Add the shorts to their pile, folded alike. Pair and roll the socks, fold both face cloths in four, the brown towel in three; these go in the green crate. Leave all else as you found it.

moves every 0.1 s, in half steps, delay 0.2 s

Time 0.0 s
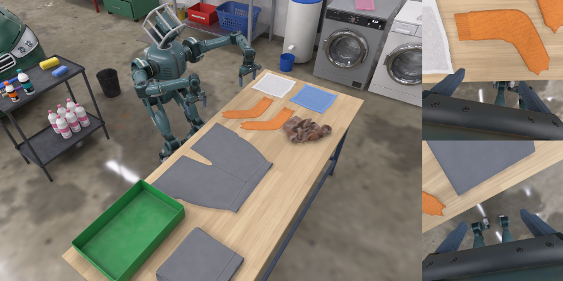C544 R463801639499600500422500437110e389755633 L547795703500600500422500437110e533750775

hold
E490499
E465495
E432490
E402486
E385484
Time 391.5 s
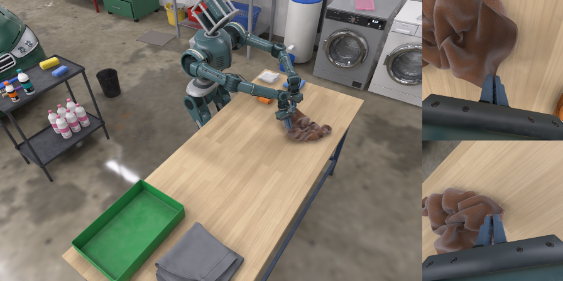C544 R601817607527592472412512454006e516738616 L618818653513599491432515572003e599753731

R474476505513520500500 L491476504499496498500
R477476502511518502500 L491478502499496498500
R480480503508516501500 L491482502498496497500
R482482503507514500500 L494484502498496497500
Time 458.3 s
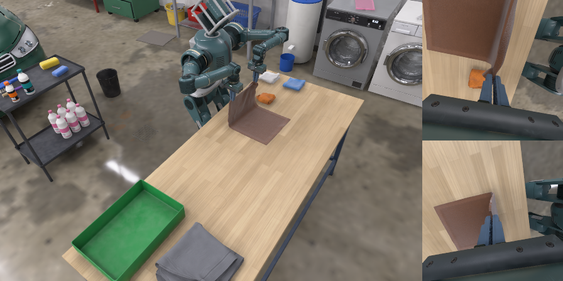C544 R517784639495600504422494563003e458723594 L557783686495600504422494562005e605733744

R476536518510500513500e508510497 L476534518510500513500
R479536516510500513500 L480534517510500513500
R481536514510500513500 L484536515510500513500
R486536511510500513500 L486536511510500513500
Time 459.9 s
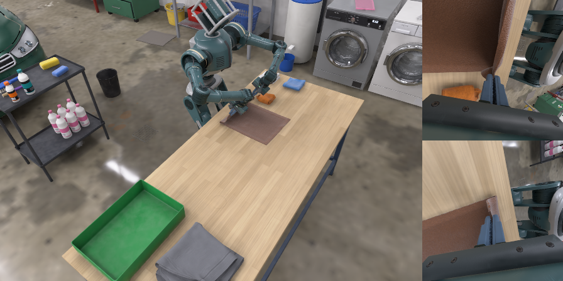C544 R516812640458585532435447554003e474739593 L556812687457585531434447554003e602756741

R519520486506500508500 L521520484506500508500
R519518486506500508500 L519518486506500508500
R516516485506500508500e533510510 L518516487506500508500
R508510491 L510510493504500505500
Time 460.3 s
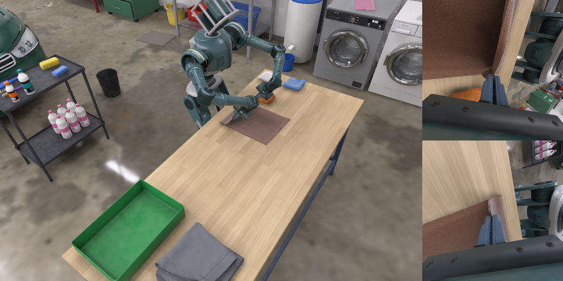C544 R520817637451579537439439551003e481743595 L560816684451580536439439551003e600760737

L503504498
R500500500
hold
hold
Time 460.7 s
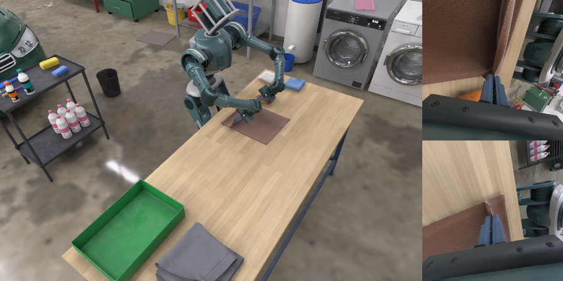C544 R522820635449577539441436549003e484744596 L562819682448576538441436549003e598761734

hold
R502504496501498504500 L503502498501500502500
R505508494 L506506495502500503500
R508510494504500505500 L508510494504500505500
R510510493504500505500 L510510493504500505500
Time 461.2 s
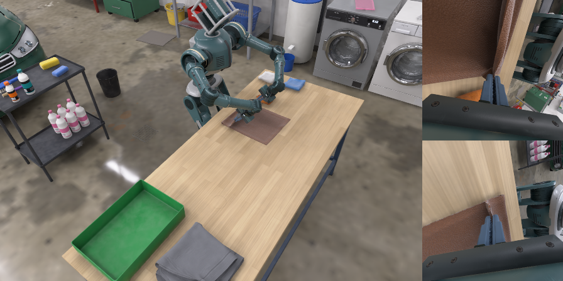C544 R522820635448576539442435549003e485745596 L563819682448576538441436549003e598761734

R511512492504500505500 L510512493504500505500
R511514492505500506500 L511514492505502506500
R513516490505500506500 L513514490505502506500
R512518489503498508500 L512516489505500506500
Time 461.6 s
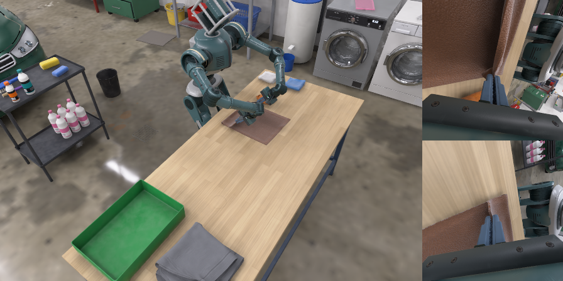C544 R524822633445573540444432547003e489747598 L565821680445574540443432547003e596763731

R512518489504498505500 L511518492504500505500
R511518492502500503500 L511518492502500503500
R511518492502500503500 L511516492502500503500
R510518490 L511516492
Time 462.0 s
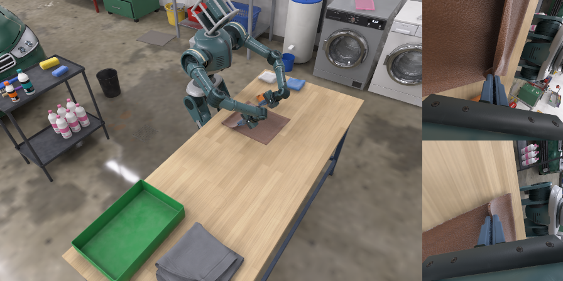C544 R527826631442569542447428544003e493751601 L567825678442569542447428545003e593765726

R508516491501500502500 L510518493501500502500
R508516494501500502500 L508516494503500500500
R508512494501500502500 L506514495503500500500
R505510494500500503500 L508510497
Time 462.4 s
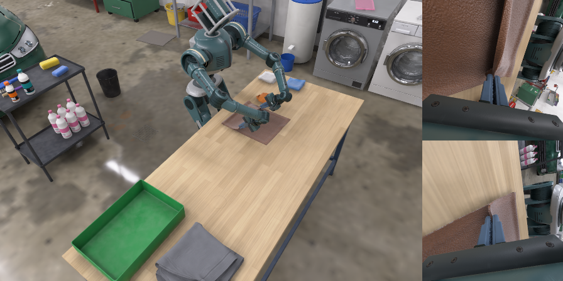C544 R529830629441568543448426544003e497754603 L570828676441568543448427544003e590767723

R502506496 L504506499
hold
R500500500
L500500500
